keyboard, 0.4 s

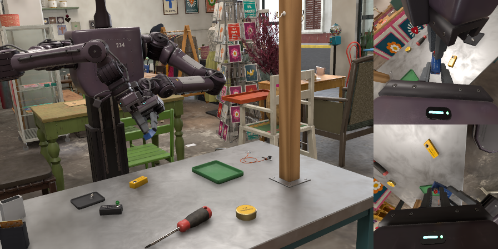R -158 302 1156, 44 90 -5, -32 20 93, 18. L -144 318 1195, 11 53 -84, -88 45 17, 24. Camera 1337, -2 25 97, 100 7 0

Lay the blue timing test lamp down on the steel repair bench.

R> d1 k21 q43 j2 L> x24
